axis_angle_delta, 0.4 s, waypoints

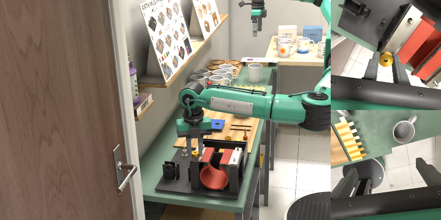R 516 -397 307, 0 0 -100, 0 -100 0, 110. L 506 671 148, 0 -1 -100, -90 -44 0, 24. Base. Camera 69 1851 849, 38 -84 -39, -92 -38 -7

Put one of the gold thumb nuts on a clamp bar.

right position: 0.0 0.0 0.0
left position: 0.0 0.0 -0.2; rotation: -0.01 -0.01 -1.00 49.3; gripper: 0.0
base: 0.0 0.0 0.0
